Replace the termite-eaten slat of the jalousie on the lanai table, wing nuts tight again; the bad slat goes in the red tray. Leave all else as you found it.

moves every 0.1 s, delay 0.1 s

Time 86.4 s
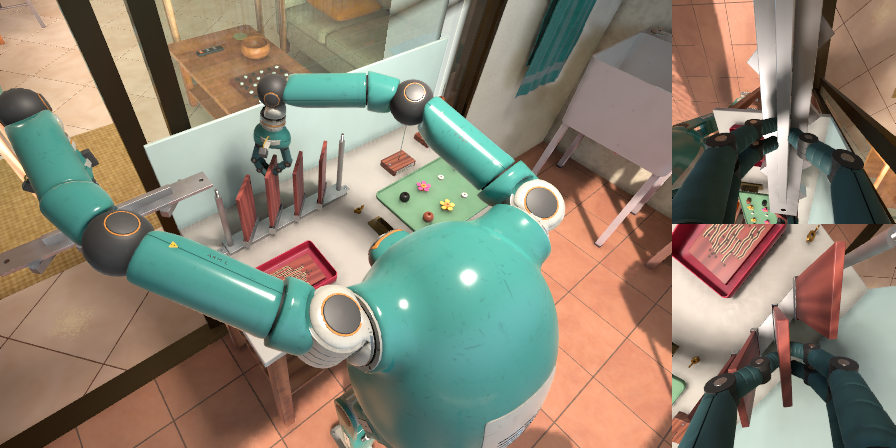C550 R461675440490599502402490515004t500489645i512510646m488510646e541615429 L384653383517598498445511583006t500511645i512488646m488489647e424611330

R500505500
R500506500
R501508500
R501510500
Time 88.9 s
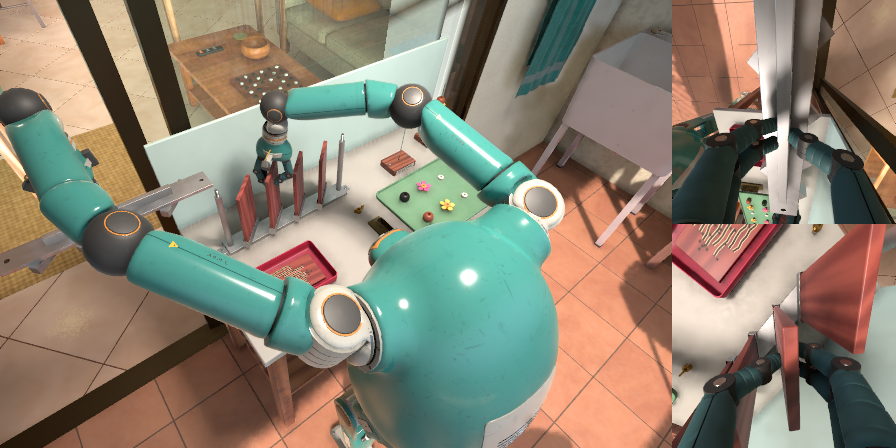C550 R462684439490599502402489516007t500490643i512514647m488514647e542618430 L384653383517598498445511583006t500511645i512488646m488489647e424611330

hold
hold
Ri500502500m500502500
R501500500t500496501i500504499m500503499
R500496500500500499500t500494502
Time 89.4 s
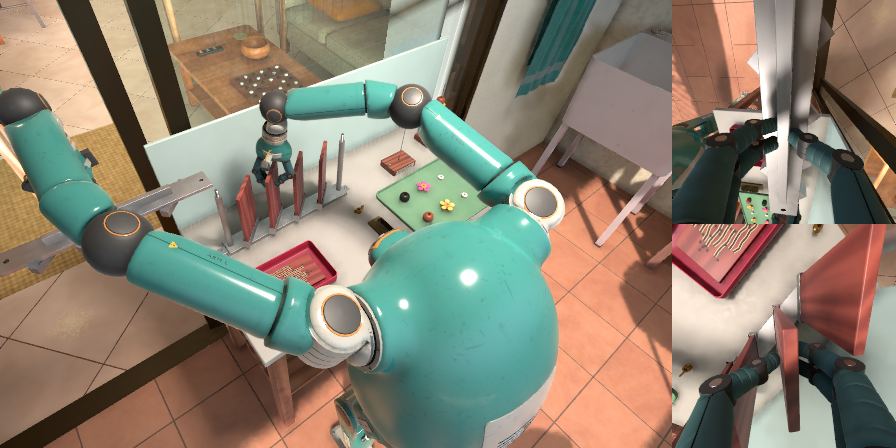C550 R462684439490599502402490515013t500487643i512517647m488517647e542618430 L384653383517598498445511583006t500511645i512488646m488489647e424611330

R499490500500500497500t500494502m500502500
R498485500499499495500i500501500
R498483499499499494500t500498501
R498485499499500495500
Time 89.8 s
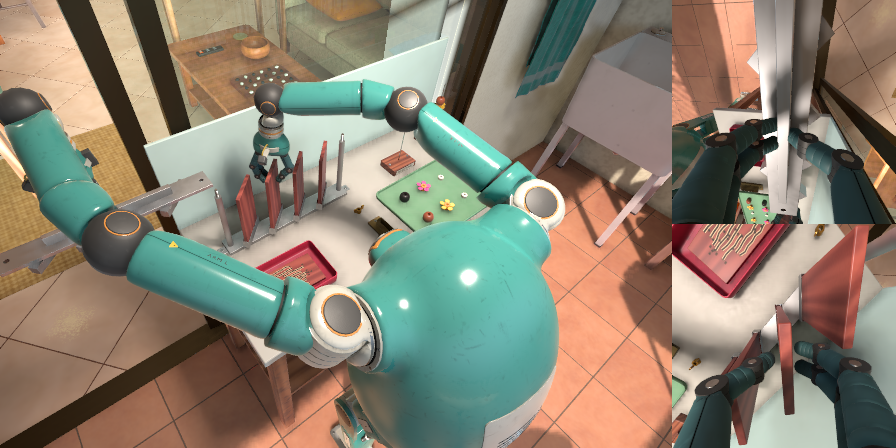C550 R461679439495600501401495515021t500481645i512519646m488519647e539618427 L384653383517598498445511583006t500511645i512488646m488489647e424611330

R499488500499500496500
R500494500t500499500
hold
hold
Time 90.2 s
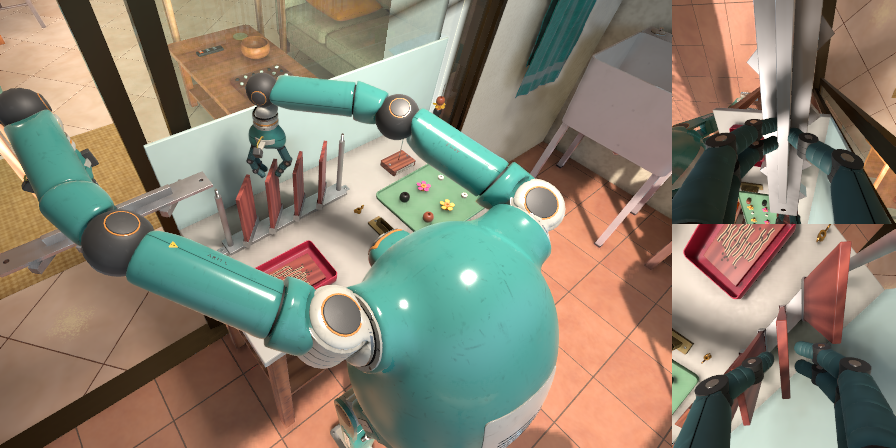C550 R461675439500600500401500515022t500480645i512519647m488519647e534619422 L384653383517598498445511583006t500511645i512488646m488489647e424611330

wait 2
R501493500t500496500i500504500m500504500
R502487501
R508485500i500503500
R513489499
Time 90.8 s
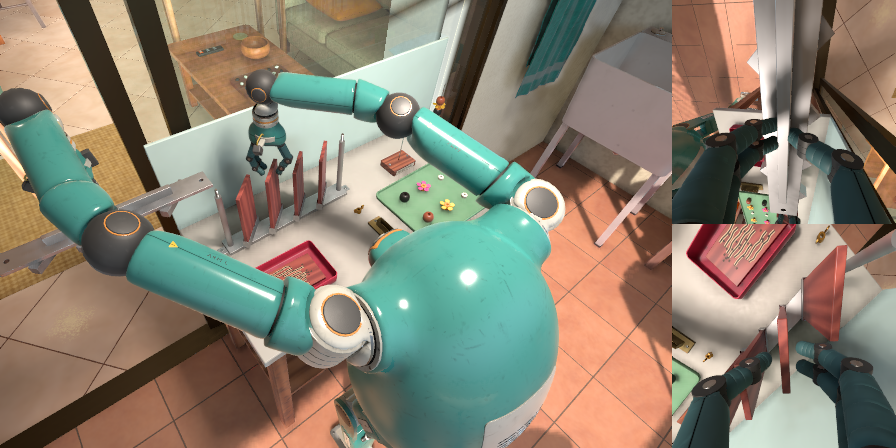C550 R461672439500600500401499515027t500477645i512522647m488522647e534618422 L384653383517598498445511583006t500511645i512488646m488489647e424611330

R513495500
R510502500e510492509
R506504500
R502501499
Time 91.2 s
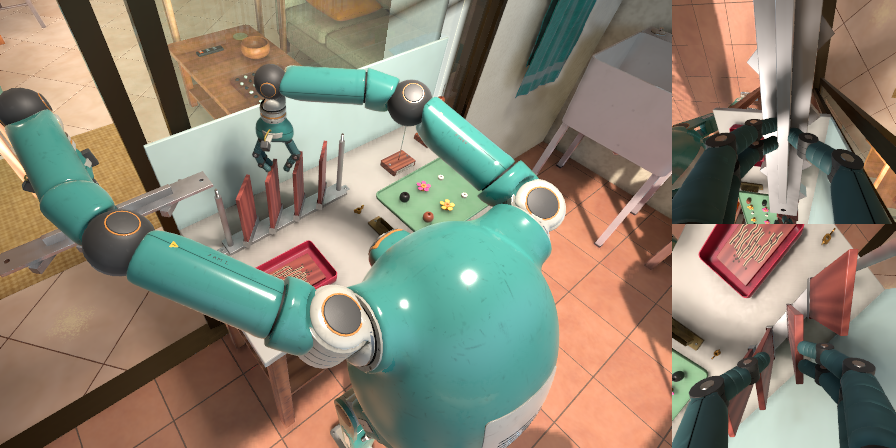C550 R466670439500600500401500515030t500476645i512523647m488523647e540613427 L384653383517598498445511583006t500511645i512488646m488489647e424611331

hold
hold
hold
R500502500
R500503500500499499500
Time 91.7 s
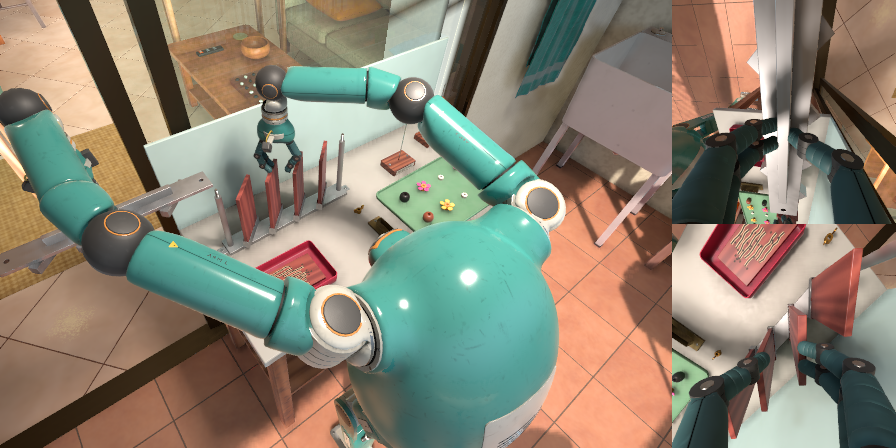C550 R466670438500600500401500515030t500476645i512523647m488523647e541612427 L384653383517598498445511583006t500511645i512488646m488489647e424611331

R500504499
R500505498
R500507498
R500509498
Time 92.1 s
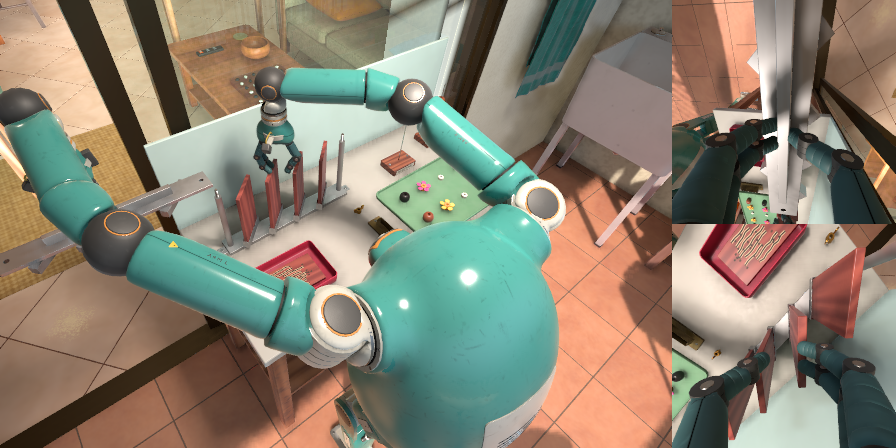C550 R466671438500600500401500514029t500476645i512522646m488522646e540613427 L384653383517598498445511583006t500511645i512488646m488489647e424611331

R500511499i500502501
R501513499
R501515499i500504502m500504502
R501516499i500506503
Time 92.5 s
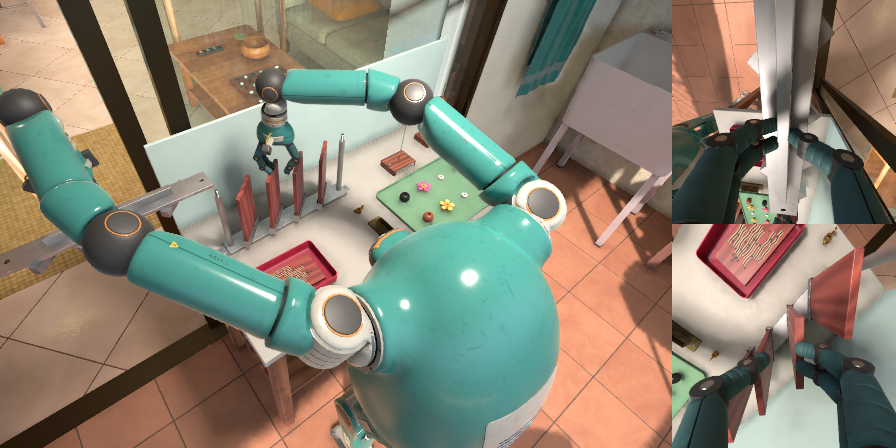C550 R466671438499600500401499514026t500476645i512519645m488520645e540613427 L384654383517598498445511583006t500511645i512488646m488489647e424611331

R502518500i500508504m500507503
R502520501i500509504m500508504
R501520501i500510505m500509505
R501520500i500511505m500510505
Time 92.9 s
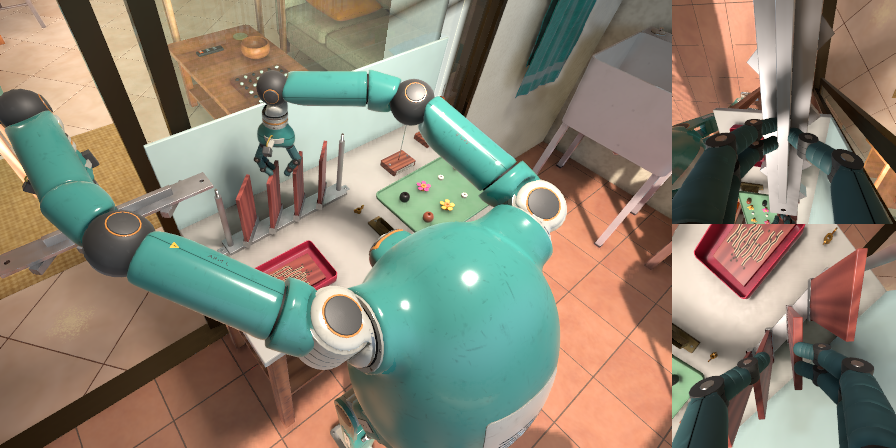C550 R466673438498600500401498514025t500476645i512518644m488519644e541614428 L384654383517598498445511583006t500511645i512488646m488489647e424611331

R502519500i500512505m500511505
R502518500i500511504m500510504
Ri500511504m500510504
Ri500511504
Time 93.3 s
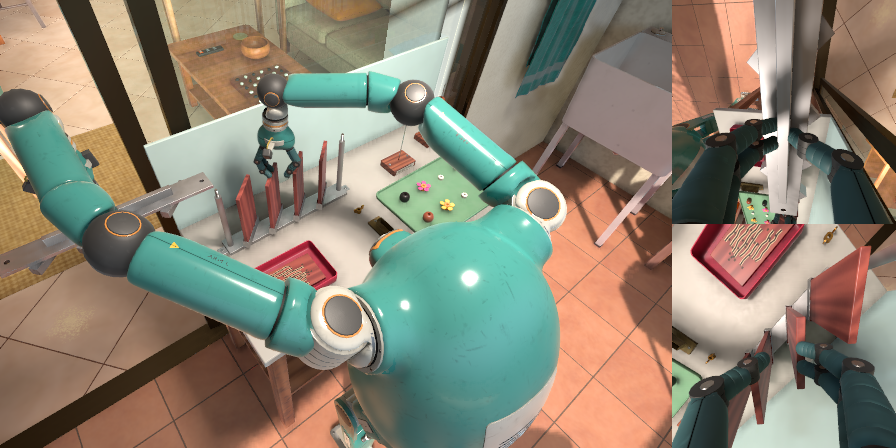C550 R466674437497600501401497514029t500476645i512521646m488522646e541614428 L384654383517598498445511583006t500511645i512488646m488489647e424611331

Ri500511504m500509504
Rm500509504
Ri500511504m500509504
hold
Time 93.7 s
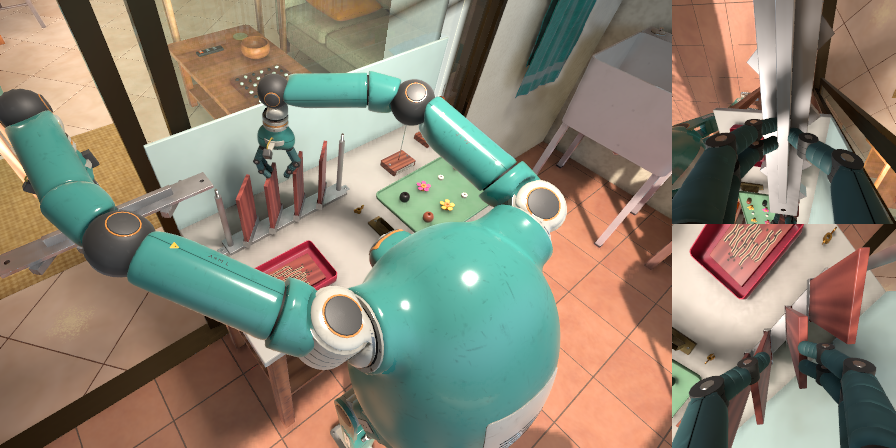C550 R466674437497600501401497514031t500476645i512524647m488525647e541614428 L384654383517598498445511583006t500511645i512488646m488489647e424611331

hold
Ri500507503
Rm500504503
R503517502i500505503
R503513502i500505502m500503502
R503510502i500504502m500502502
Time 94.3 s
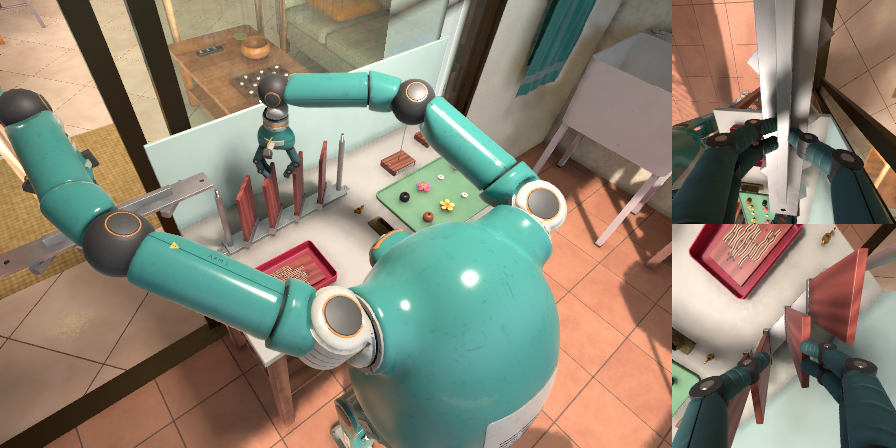C550 R466674437496600501401496514033t500476645i512526648m488527648e542614429 L384653383517598498445511583006t500511645i512488646m488489647e424611331

R503507502i500503501m500501501
R502506502i500502501m500500501
R502505502i500501501m500499501
R502504502i500500501m500498500
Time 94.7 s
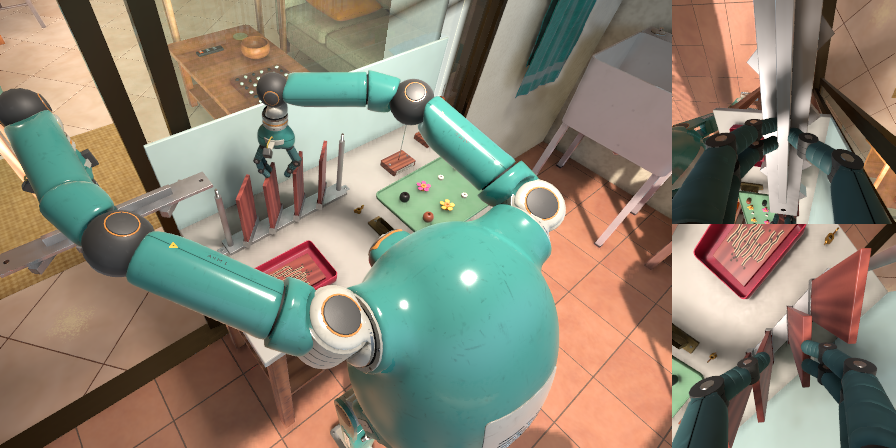C550 R466673437498600500401498514034t500476645i512527648m488527648e541614428 L384653383517598498445511583006t500511645i512488646m488489647e424611330

Ri500499500m500498500
Ri500498499m500498499
Ri500498499m500497499
Ri500498499
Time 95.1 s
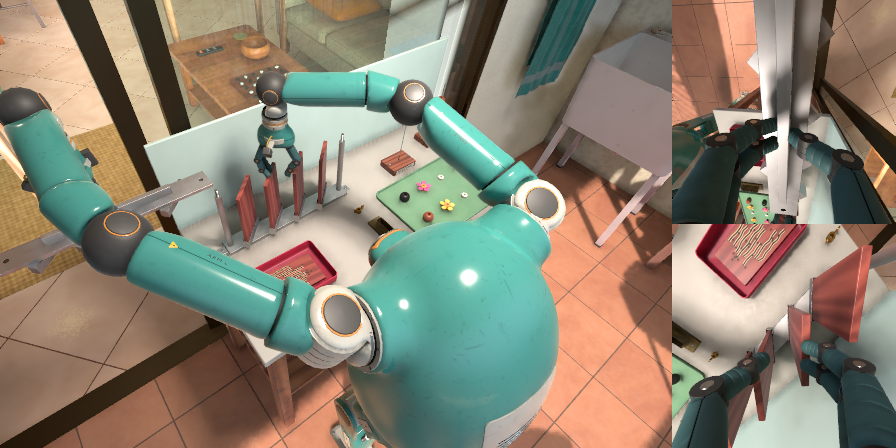C550 R466673438499600500401499514033t500476645i512526648m488525648e541614428 L384653383517598498445511583006t500511645i512488646m488489647e424611330

Ri500498499m500498499
Ri500498499
Ri500498499
Rm500499500
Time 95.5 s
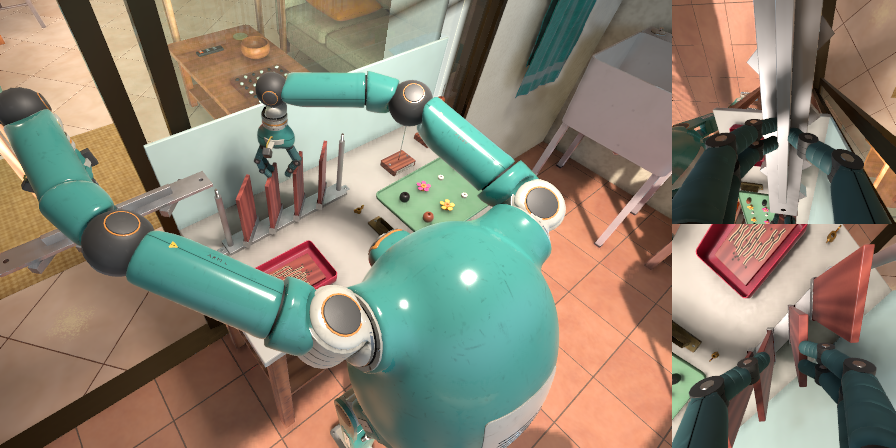C550 R466674438500600500401500514030t500476645i512523647m488523647e540614428 L384653383517598498445511583006t500511645i512488646m488489647e424611330

hold
R501502500
R502501500
hold
R501497500
R500489500
R501476500500499500500m500501500e500487494
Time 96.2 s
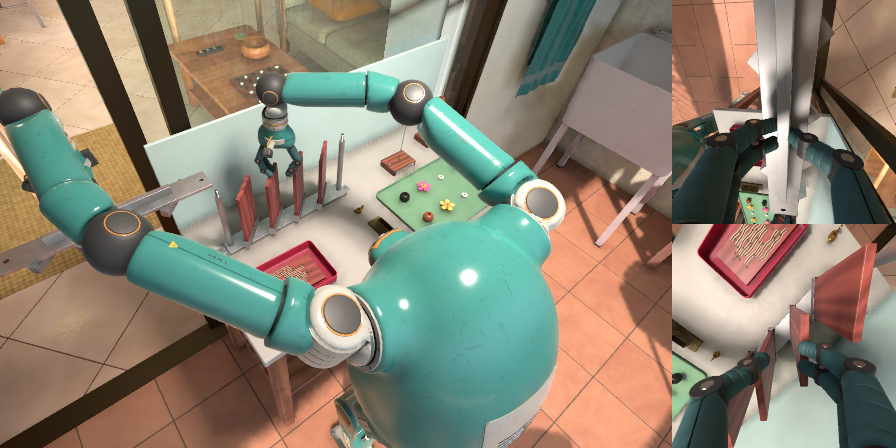C550 R467672438501600500401501514029t500476645i512523646m488522647e541613427 L384653383517598498445511583006t500511645i512488646m488489647e424611330

R504463499500497500500e502481492
R514463498500489500500 Lt500469481i500525487m500529483
R528477496499477500500
R538494496499469500500
